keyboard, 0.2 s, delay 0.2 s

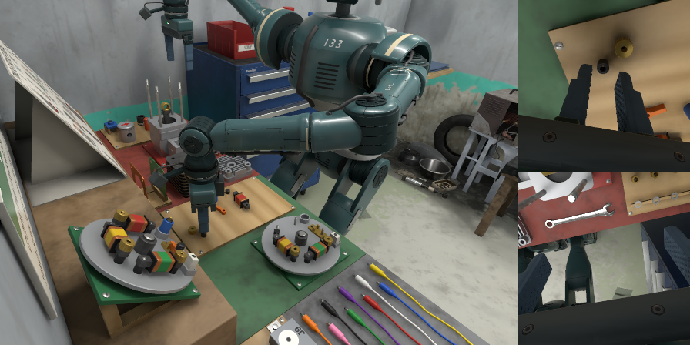R -227 265 1013, 0 100 0, -62 0 79, 110. L -95 483 539, 0 100 1, -20 -1 98, 24. Base. Camera 525, 3 54 84, 100 -5 0

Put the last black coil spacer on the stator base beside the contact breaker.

L> f9
